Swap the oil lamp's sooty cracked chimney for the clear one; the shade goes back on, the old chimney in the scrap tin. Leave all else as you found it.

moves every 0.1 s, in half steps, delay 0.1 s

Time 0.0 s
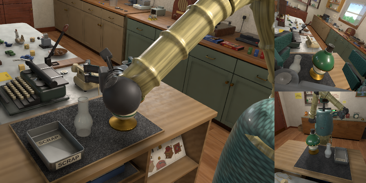C528 R482583437481511597598492520112e578513438

hold
R503502506499498499500
R507504513496494499500
R514508531493490496500
R522512548487484493500
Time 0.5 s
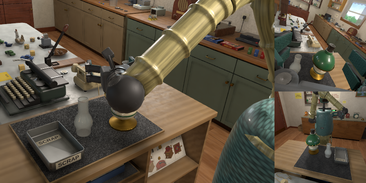C528 R484584441477514596597491525112e581512443

R527514563483478491500
R531516570482474490500
R533518571482474490500
R533518571482474490474
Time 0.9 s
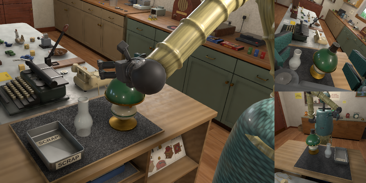C528 R490588456461529588589489543112e596511467

R533518571480474488500
R533518571480476488500
R533518571482476490500
R531516570482474490500
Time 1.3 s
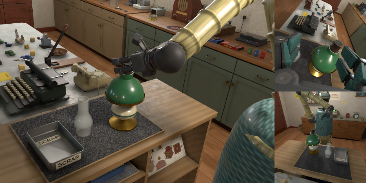C528 R497593471448544573578489561086e615518494

R533516571480474488500
R533518571480474488500
R531518570482474490500
R533518568482474490500
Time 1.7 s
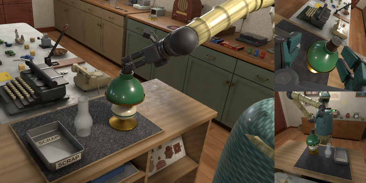C528 R504597487440558555563493577086e637532517

R533518566482476490500
R530516563483478491500
R522512548487482493500
R514506531492488494500
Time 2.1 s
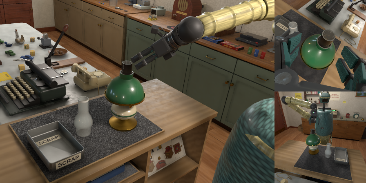C528 R511600501436568536549499587086e655548530

R507502516494494497500
hold
hold
hold
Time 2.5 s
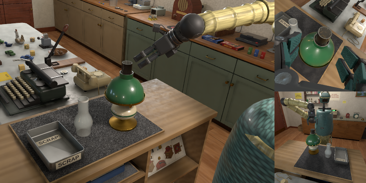C528 R512601503436570533546501589086e658551532

hold
hold
R499500499
hold
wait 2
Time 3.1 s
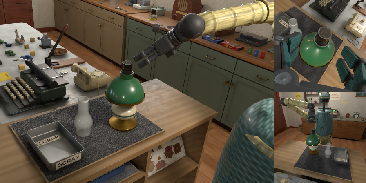C528 R511601503436570533546500589086e658550532

R493508504
R481518510
R469532519
R459542526e460516516
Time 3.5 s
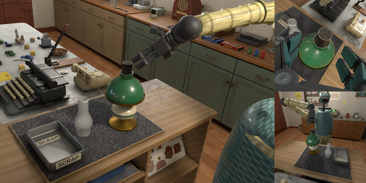C528 R508605505436570533546500589086e654551533

R454546530e456518518
R454548530e456518518
R459542526e459516515
R464536521e466514511
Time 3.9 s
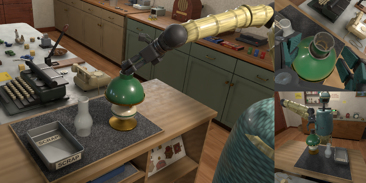C528 R498615512437570533546500589086e644555537

R473528515e474512508
R483518511
R493510504
hold
